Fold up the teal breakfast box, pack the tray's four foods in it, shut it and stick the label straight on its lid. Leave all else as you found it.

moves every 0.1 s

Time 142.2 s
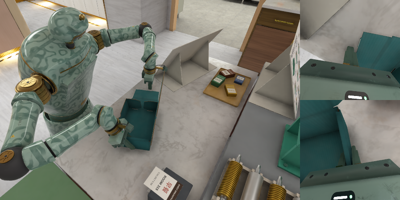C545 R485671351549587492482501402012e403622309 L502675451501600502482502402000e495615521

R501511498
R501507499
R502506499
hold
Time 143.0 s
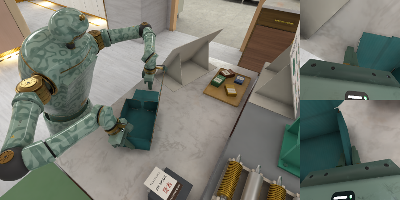C545 R485670351550586491482500402012e402622309 L502675450501600502482502402000e495615521

L493501487
L495499490
L498496495
L499490495
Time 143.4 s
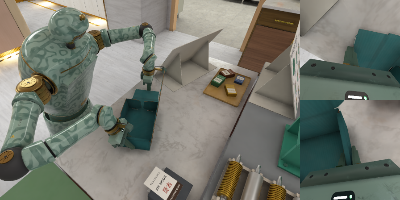C545 R485670351550586491482500402012e402622309 L500674448501600503482503402000e496614518

L498484494
L497479490
L497479489
L499490497
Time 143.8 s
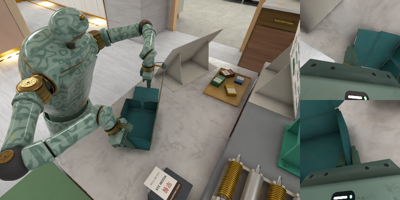C545 R485670351550586491482500402012e402622309 L500667446501600503482504402000e496608516

L500504507498500501500
L501519511
L501527508
L501521503
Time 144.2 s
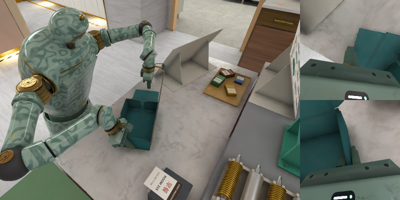C545 R485670350550586491482500402012e402622309 L500671448500600502482502402000e495613520

L500509498
L500502495
L499499493499500500500
L499496494492500501500
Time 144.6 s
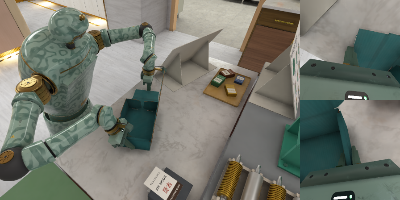C545 R485670350550586491482500402012e402622309 L500675448500600501482501402000e496614519

L499492494483500502500
L498488492476500502500
L497484489473500502500
L496483486478501502500
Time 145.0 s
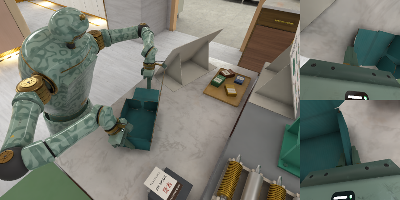C545 R485670351550586491482501402012e402622309 L500670446498596472483472406000e491620533

L496484485487501501510
L496486484498501499509
L497487483506500497514
L497484481503500499500
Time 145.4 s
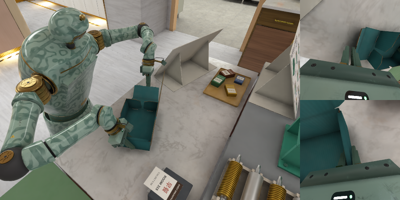C545 R485670351550586491482501402012e402622309 L499664442498593464482465408008e492618531

L496483478496501501513
L495482474494501501500
L495480471496500500511
L495483470497500500500
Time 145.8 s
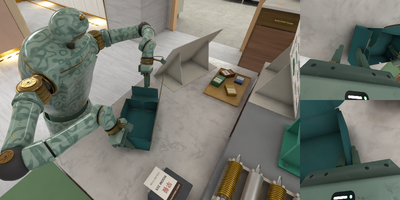C545 R485670350550586491482500402012e402622309 L497655431498592461482462409040e494615523

L495488470498500500513
L495495471498500499500
L495501471499500497513
L496506470499501496500e505505472
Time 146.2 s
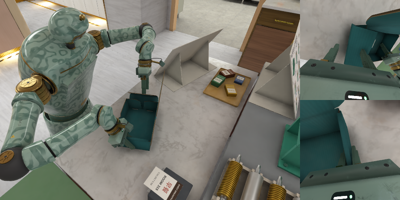C545 R485670350550586491482500402012e402622309 L495652419500591459482460410066e497612513

L496509468499501495503
L495509467499500495500
L494508467500500495484
L496511478503500494500
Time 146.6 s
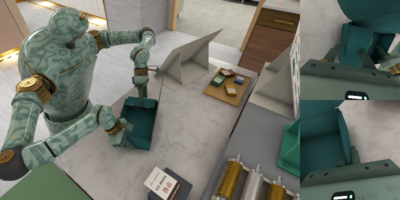C545 R485670350550586491482500402012e402622309 L493655405506590458478460411053e498614499

L499516491506499491500
L501518499509497488500
L501518501511496485500
L500518502512496483500
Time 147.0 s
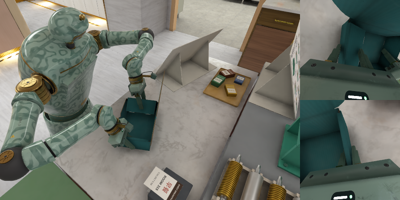C545 R485670350550586491482500402012e402622309 L492662403523592469476475406053e497610490

L500518503513495482489
L500517503513493481500
L500515503511493482492
L500509504506496489500
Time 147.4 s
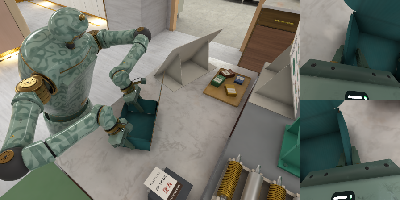C545 R485670350550586491482500402012e402622309 L492669404550586488481498402037e492603475

L501504505502498497490
L501503507
L501502507501500500490
L501502507501500500490
